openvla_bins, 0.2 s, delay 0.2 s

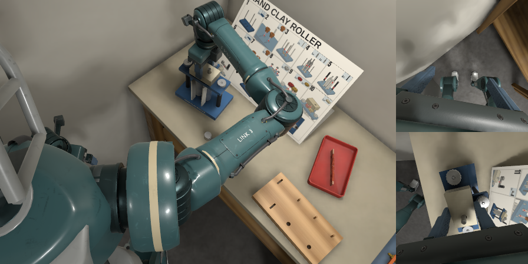R 21 -192 1004, -3 44 90, 60 -71 37, 49. L -376 86 1018, -1 29 96, 99 13 -3, 110. Base. Camera 981, 3 -45 -89

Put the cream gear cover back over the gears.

128 128 128 128 128 128 154 128 128 128 128 128 128 255 128 128 128
